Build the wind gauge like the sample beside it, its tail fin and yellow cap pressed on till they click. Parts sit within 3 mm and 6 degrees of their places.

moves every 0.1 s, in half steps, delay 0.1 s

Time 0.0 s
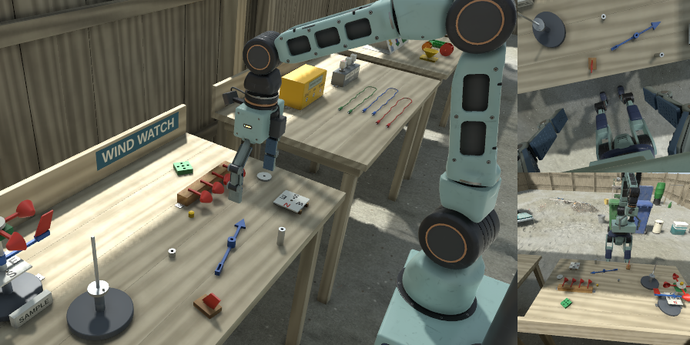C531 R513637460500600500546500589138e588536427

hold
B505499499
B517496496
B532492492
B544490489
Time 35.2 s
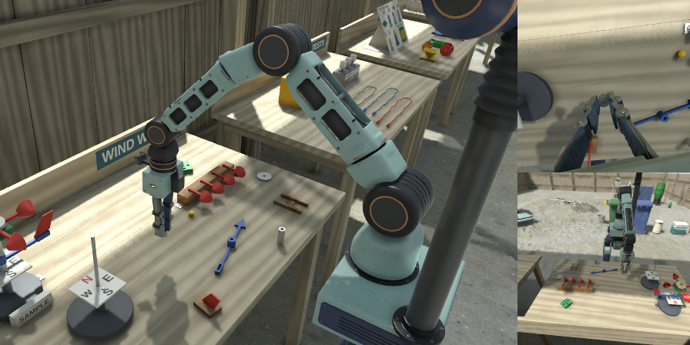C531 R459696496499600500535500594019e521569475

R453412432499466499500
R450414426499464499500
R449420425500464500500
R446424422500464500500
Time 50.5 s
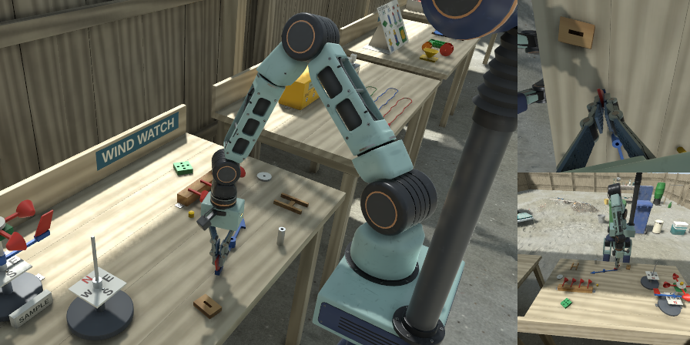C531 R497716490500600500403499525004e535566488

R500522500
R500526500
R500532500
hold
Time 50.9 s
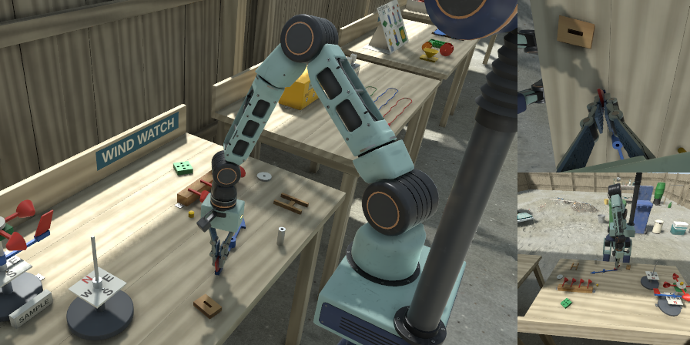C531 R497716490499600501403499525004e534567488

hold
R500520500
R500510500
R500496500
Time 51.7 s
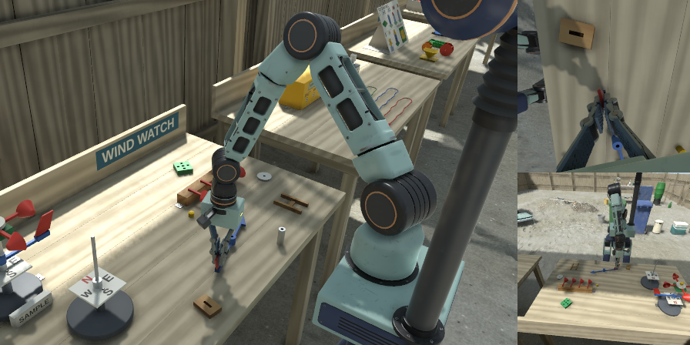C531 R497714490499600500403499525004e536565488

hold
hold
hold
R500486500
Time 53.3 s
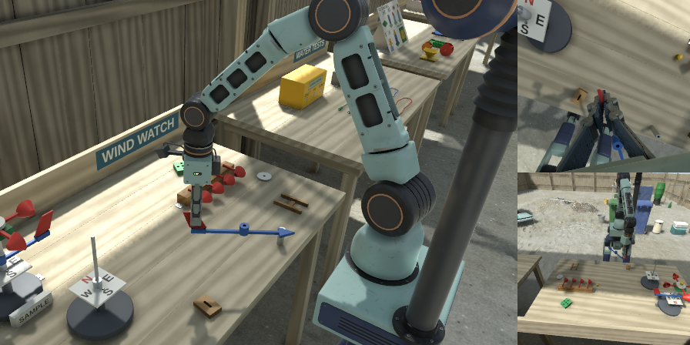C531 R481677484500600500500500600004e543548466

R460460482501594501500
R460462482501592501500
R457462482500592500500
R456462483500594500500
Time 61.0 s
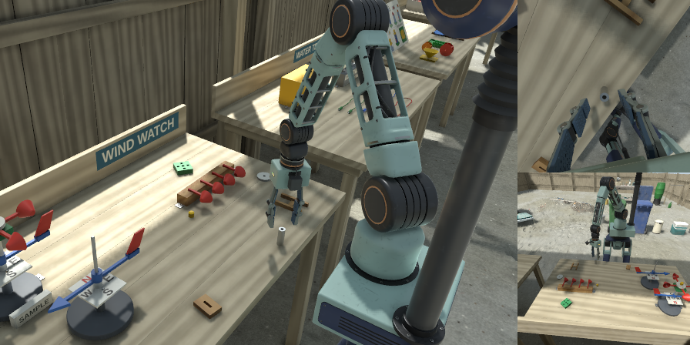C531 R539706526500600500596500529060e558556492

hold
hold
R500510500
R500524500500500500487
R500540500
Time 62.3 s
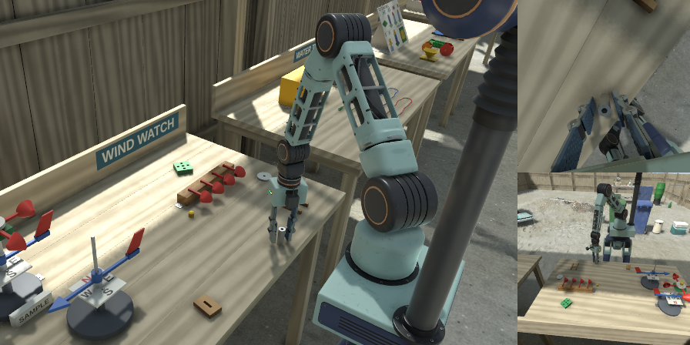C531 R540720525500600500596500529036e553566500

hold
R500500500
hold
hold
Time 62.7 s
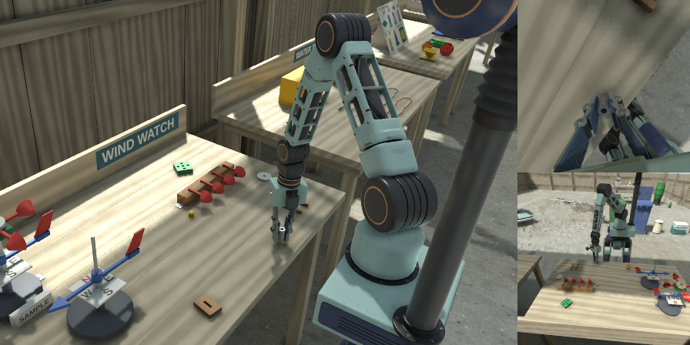C531 R540720525500600500596500529019e553566500

hold
R500484500
R499468499
R489448491
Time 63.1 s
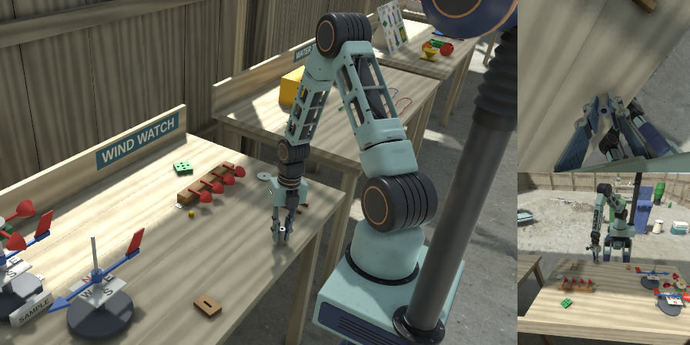C531 R540719525500600500596500529019e554565500

R473432481
R450422465
R430420452
R418426444
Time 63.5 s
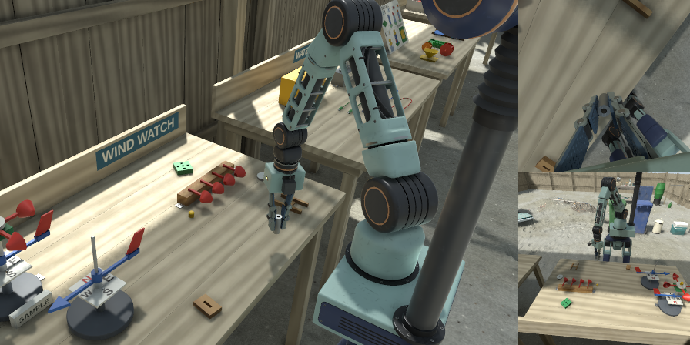C531 R534705521500600501596500529019e554555488

R413432441
R409436440e491474439
R406442437
R405446435
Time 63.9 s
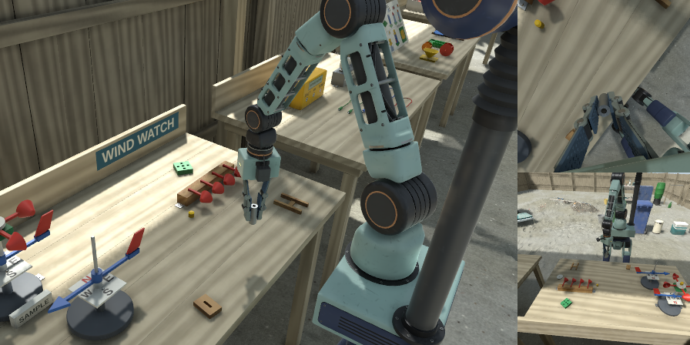C531 R515689508500600501596499529019e550547472

R402448435
R403452434
R402452432
R403456434
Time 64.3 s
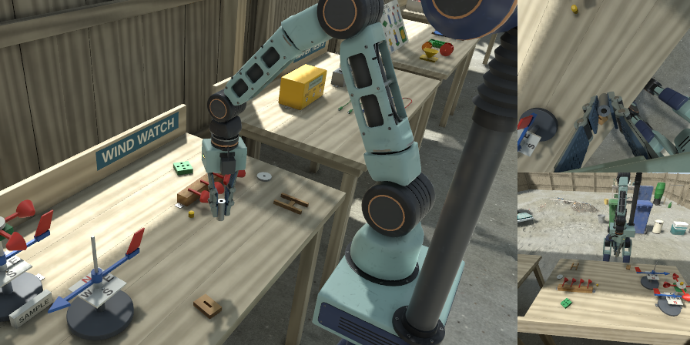C531 R493677494501600501596499529019e546545461

R402458435
R400460433
R402462432
R399462432
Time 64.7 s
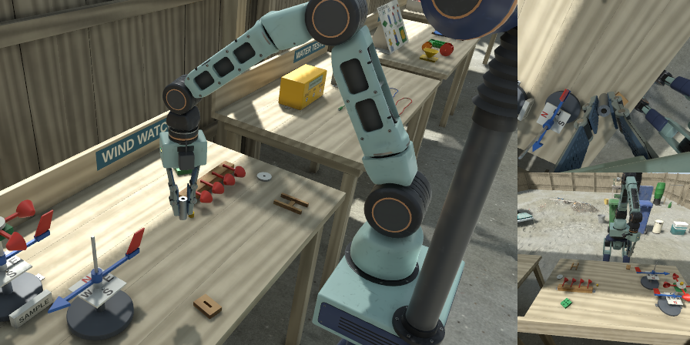C531 R472668479501600500596499529019e539546456

R400466433
R400468433
R405472435
R417482443
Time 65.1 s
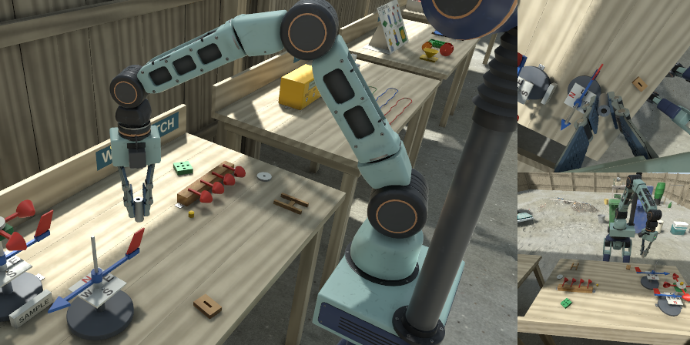C531 R449660463501600501596499529019e528553451

R436490455
R456498469
R475504484
R489506494
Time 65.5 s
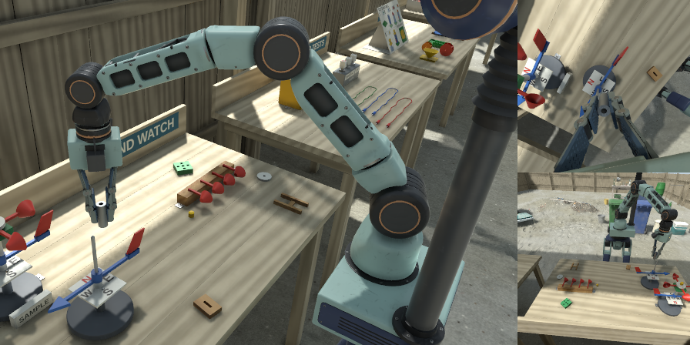C531 R435657453501600501596499529019e518560447

hold
R500500500499500501500
hold
R500500500
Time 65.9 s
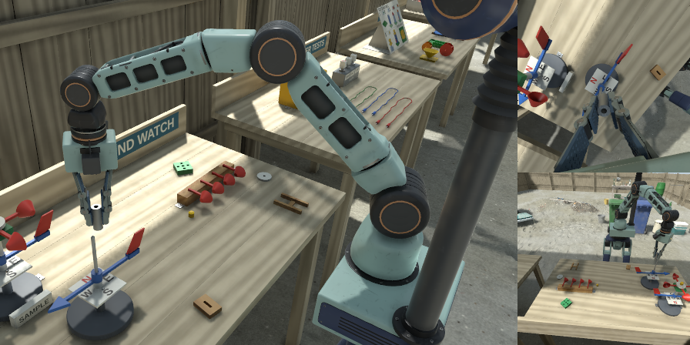C531 R433658452500600500596500529019e517561447

R495500491
R491502484
R491506484
R492512488501500501500
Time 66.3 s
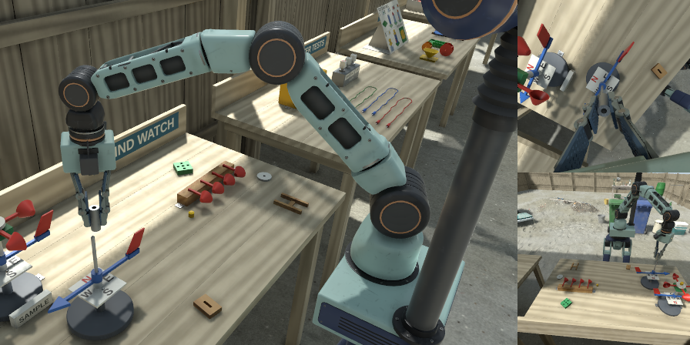C531 R432658450500600500596500529019e516562447

R495516494
R497516497
R500516500
R500514500
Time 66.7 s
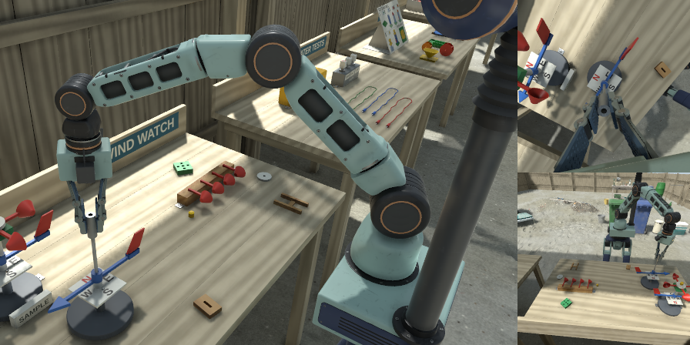C531 R431661449499600500596500529019e515563446

R500508500
hold
hold
R500512500
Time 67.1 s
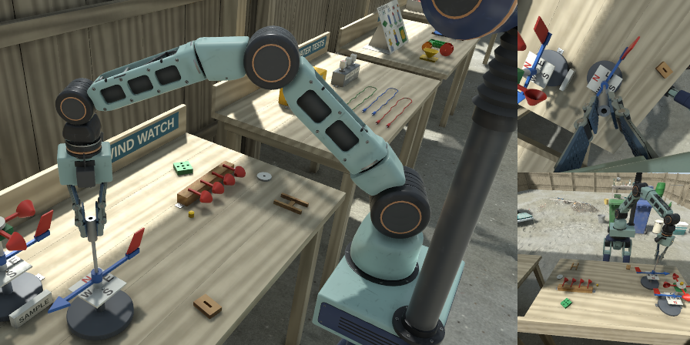C531 R431663449499600500596501529019e515563446

R500526500
R500544500
R499556501e484520509
R500564500e481524509
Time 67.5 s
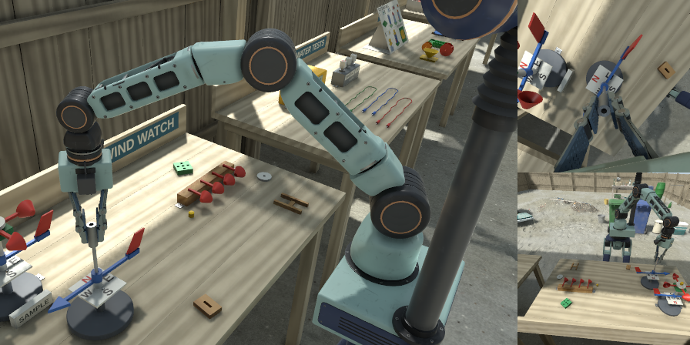C531 R431668449499600500596500529019e513565446

R500564500e481524506
R500552500
R500540500
R500526500
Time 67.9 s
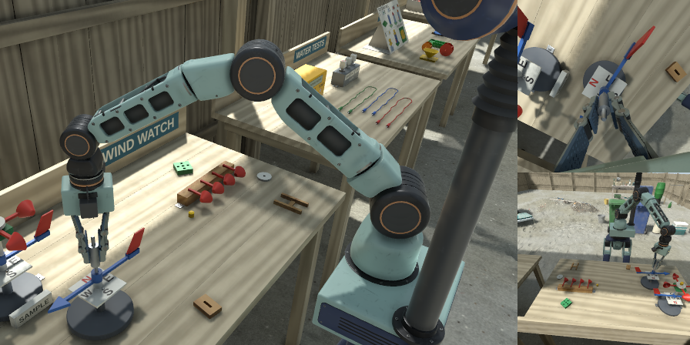C531 R431682449500600500596500529019e509570448

R500516500
hold
hold
R500500500
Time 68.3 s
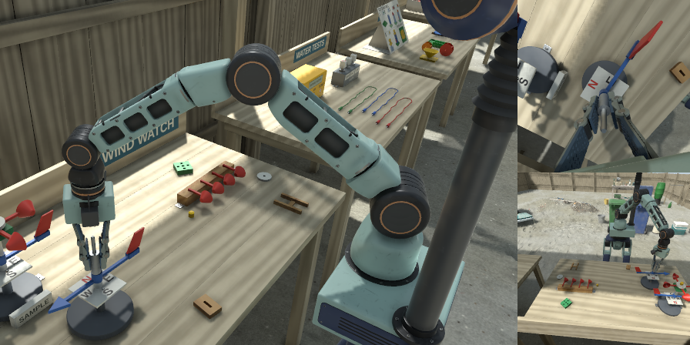C531 R431686449499600500596501529019e508572448

hold
R500500500500500500521
hold
hold
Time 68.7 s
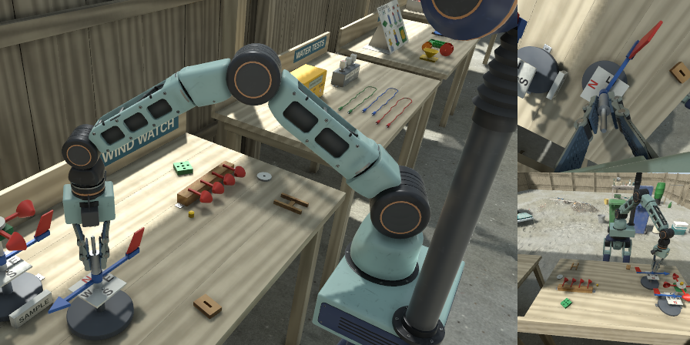C531 R431686449499600500596501529022e508572448

hold
hold
hold
R500498500
R500486500
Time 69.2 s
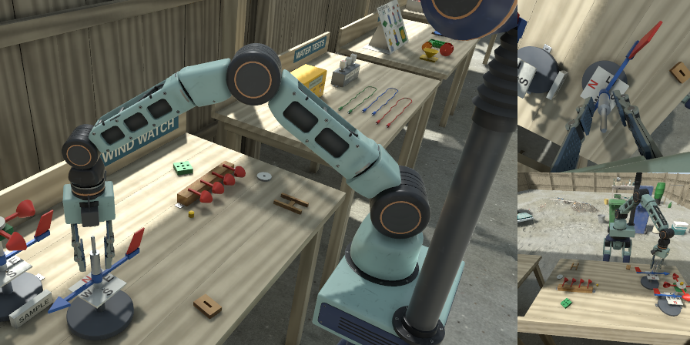C531 R431686449499600500596501529040e508572448

R500470500
R500454500
R501444504
R499452520
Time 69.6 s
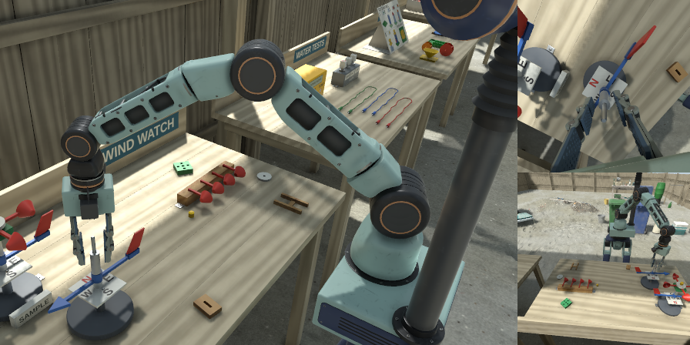C531 R431680449499600500596501529040e510569447

R498468542
R497482575500498497500
R499492600499498499507
R502502619500498500500
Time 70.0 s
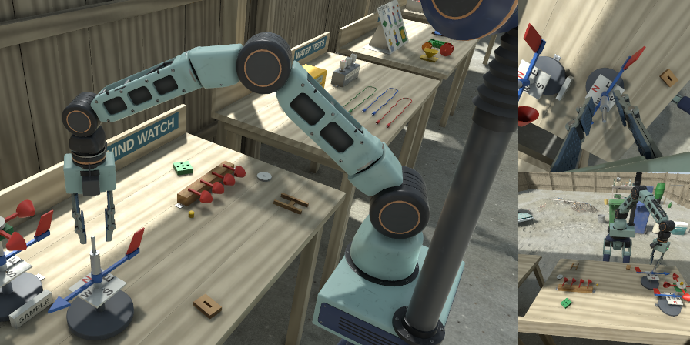C531 R431672458500600501595500530040e512568451

R508510627500496500523
R514516624500496500500
R520520624500496500531
R526522619501496501500
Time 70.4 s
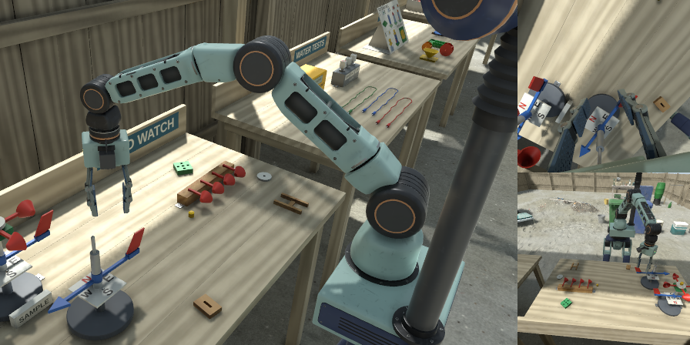C531 R433674488500600500595500532067e512574467

R533526618503496500518
R537528614501496499500
R544532616500496500500
R550534613501496501500
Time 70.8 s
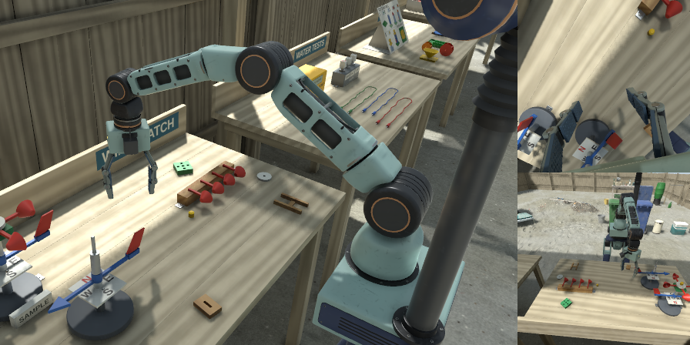C531 R439679511500600500594500535090e514579476

R554536605501496501500e524526559
R558538601501496499500e526532560
R561542601500496500500e527534554
R564548593500496500500e527534548
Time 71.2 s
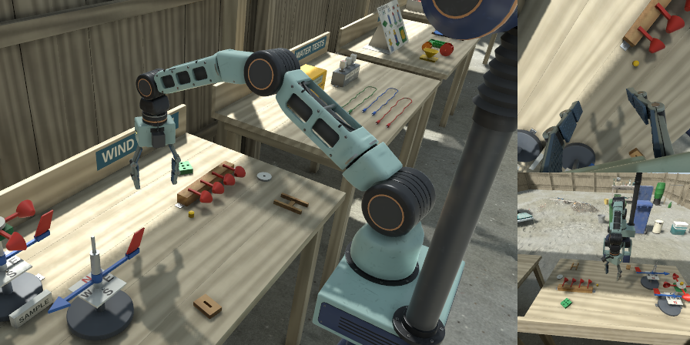C531 R452688538500600500592500539090e520588493

R565550584
R553552568503498500500
R540548550
R522538528
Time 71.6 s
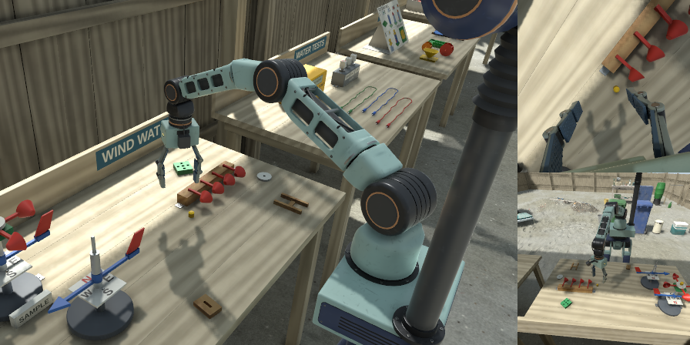C531 R465700555500600499591500541090e525596501

R509526510
R501512501
hold
R500500500
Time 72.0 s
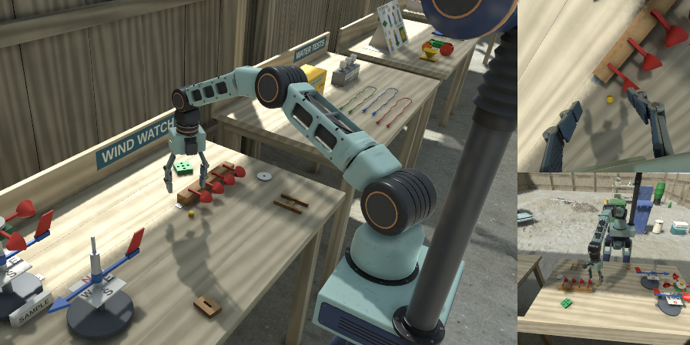C531 R467704558500600500591500541090e525598502

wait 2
B502497500
B506492500
B512486500
B517481500
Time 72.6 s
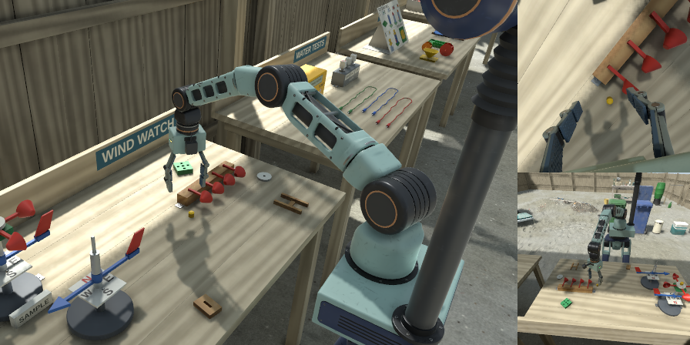C531 R467704559500600500591500541090e525597504

B521476500
B524472500
B526469500
B528467499
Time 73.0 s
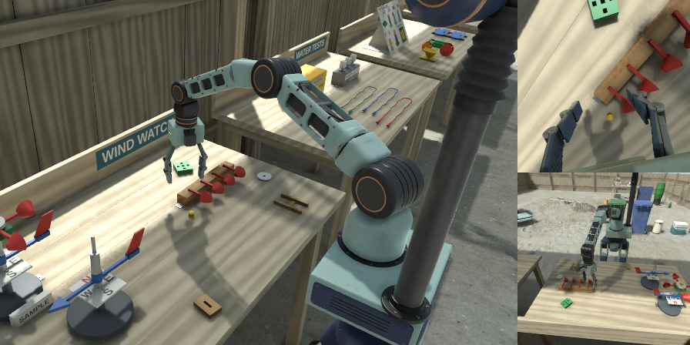C531 R464704573500600500591500541090e522597517

B530465499
B531465500
B530465500
B528467500
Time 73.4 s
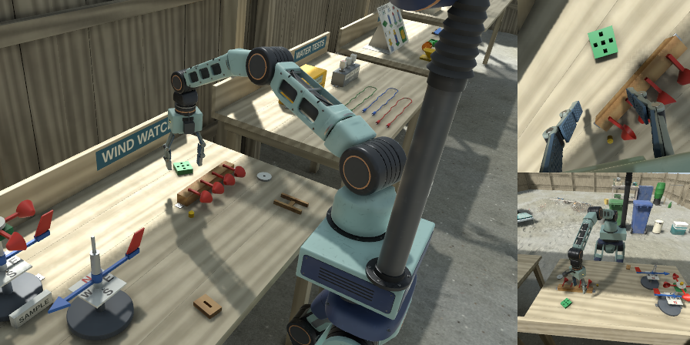C531 R461704593500600500591500540090e519597537

B526470500
B523473500
B520477499
B515482499
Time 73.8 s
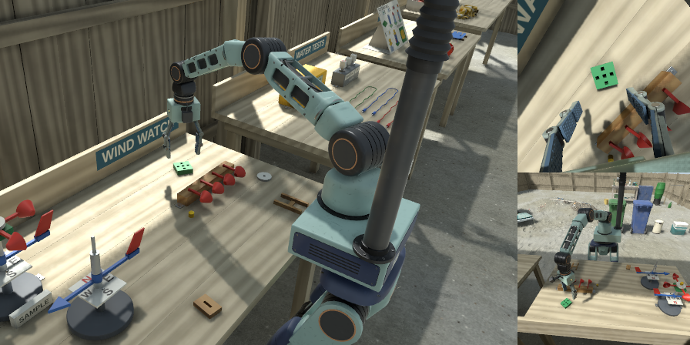C531 R458704611500600500591500540090e516598555

B512486500
B507492501
hold
hold
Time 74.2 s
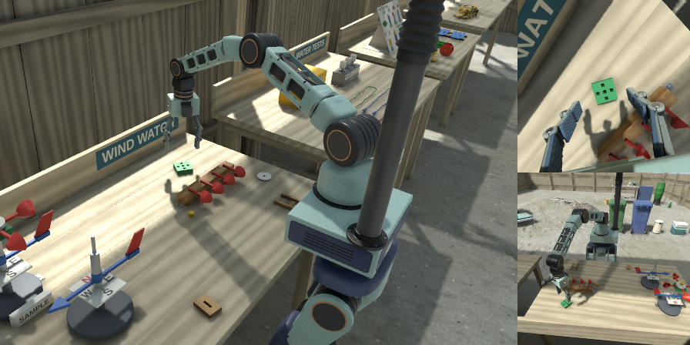C531 R456704619500600500591500540090e514598563

hold
hold
R500510500
R499522499
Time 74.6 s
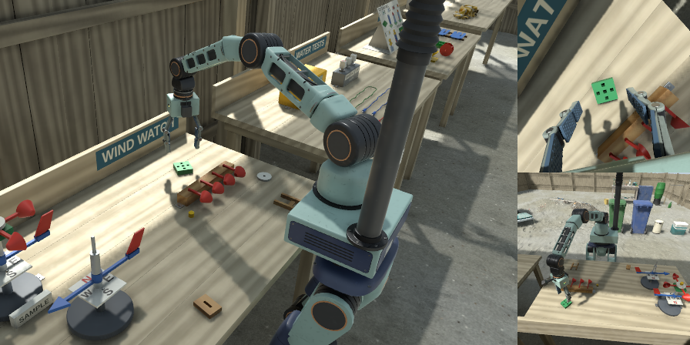C531 R456704619500600500591500540090e514598563

R499536499
R500542500
R500536500
R499522501
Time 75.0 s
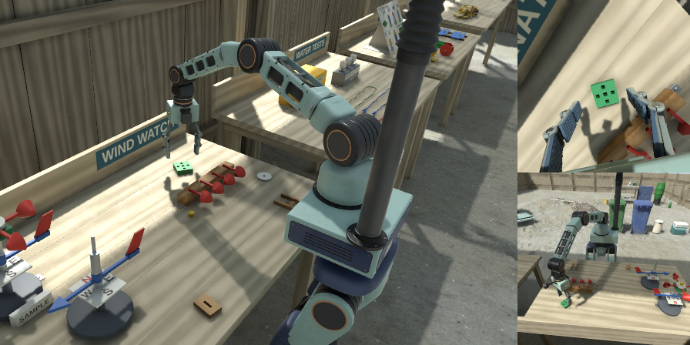C531 R456711618500600500591500540090e513602564

R499510499
hold
hold
R501498501
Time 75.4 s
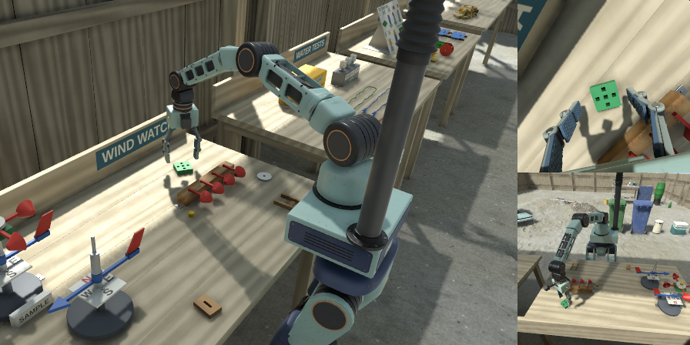C531 R456714618500600500591500540090e513604564

hold
hold
R503510497500500500497
R506522497500498500485
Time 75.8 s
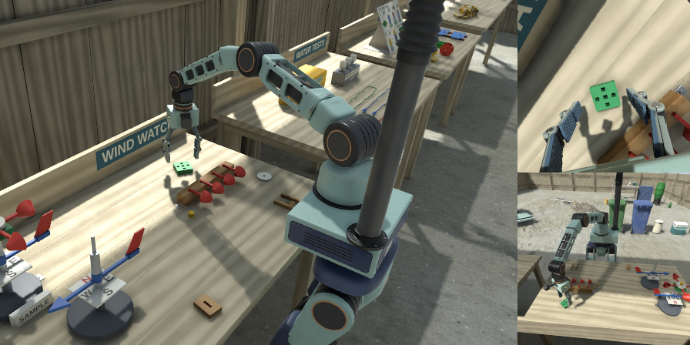C531 R456714618500600500591500540090e513604564

R506532500
R501532501500498500494
R500526500
R501518499500500500500
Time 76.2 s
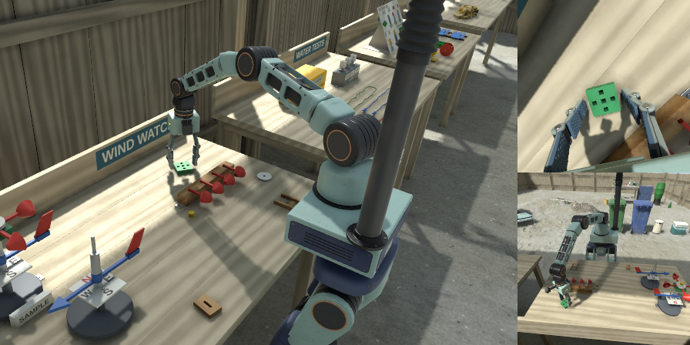C531 R457721618500600500591500542073e513607565

hold
R500502500
hold
R500500500500500500471
hold
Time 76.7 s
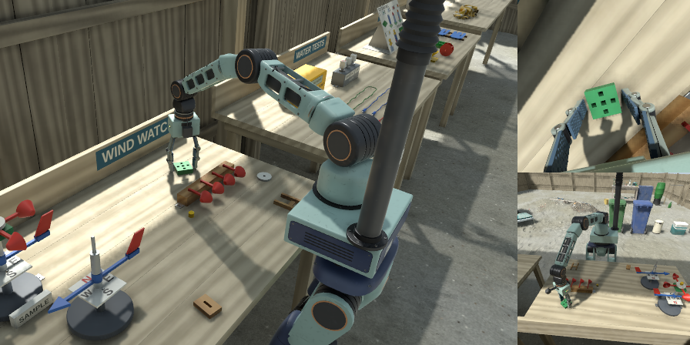C531 R457723618500600500591500542073e512609565

hold
hold
hold
hold
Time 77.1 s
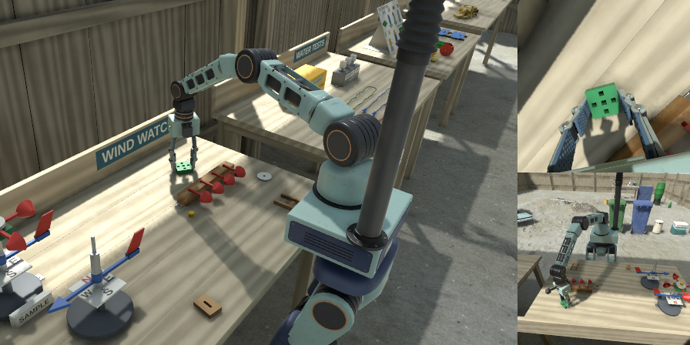C531 R457722618500600500591500542055e512609565

hold
hold
R499486499
R499468496
R498448483500502500500
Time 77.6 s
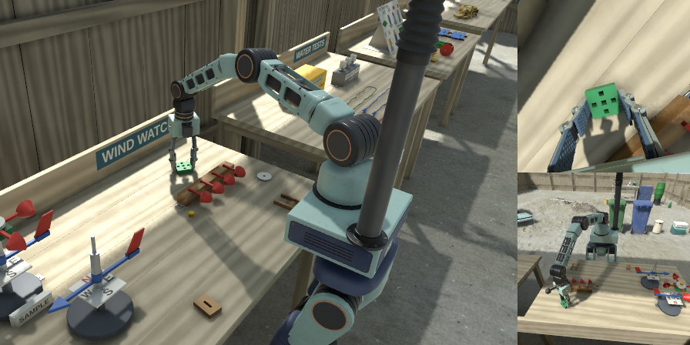C531 R457722618500600500591500542055e513608565

R496436466500504500500
R489428437500508500500
R485426411499512499500
R482430396499516499500
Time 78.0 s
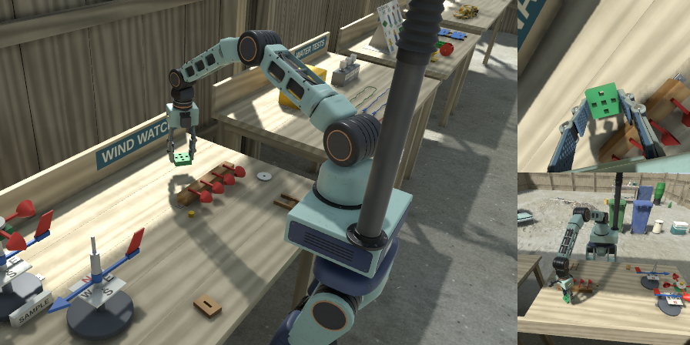C531 R456708610499600501592500538055e513593560

R482436387499518499500
R481444386499520499500
R481448383497522500500
R480452381497522500500
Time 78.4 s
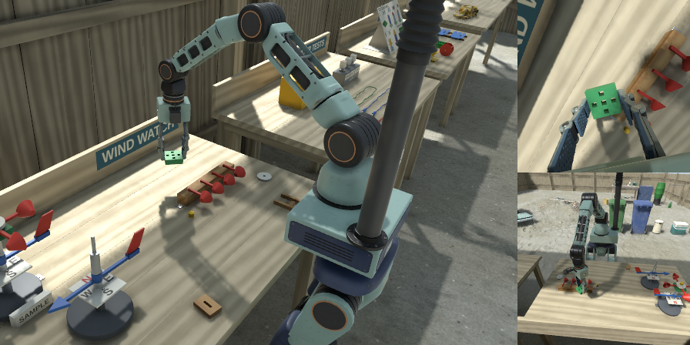C531 R452694586500600501597500526055e512573545

R481452380499522499500
R481456380499524499500e504456435
R481458380497526500500e506462438
R480460378497526500500e507468435
